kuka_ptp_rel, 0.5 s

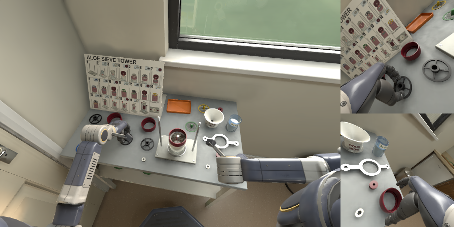R joints 66 65 -137 125 19 -103 144, 292 -278 53, 0 0 -100, 42 -91 0, 92, tips 15 -6 125, 24 101 125, 7 100 125, -10 40 66, -21 39 59. L joints 58 17 -67 95 18 -64 -4, 499 182 27, 0 0 -100, -97 25 0, 30, tips 15 -24 124, 23 -69 125, 6 -70 125, -10 -40 66, -21 -39 60. Torso joints 608. Base. Head -5 52. Camera 108 -7 683, 62 -5 -78, -9 -100 0

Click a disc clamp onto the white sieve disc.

R: GRIP(91.7)
L: PTP_REL {A1 0.04, A2 -0.39, A3 -0.04, A4 -0.74, A5 -0.20, A6 0.85, A7 -0.33}
L: GRIP(27.0)
L: SET_thumb({thumb_x -0.1, thumb_y -4.2, thumb_z 0.0})
L: SET_index({index_x 0.2, index_y 3.9, index_z 0.0})
L: SET_middle({middle_x 0.0, middle_y 4.1, middle_z 0.0})
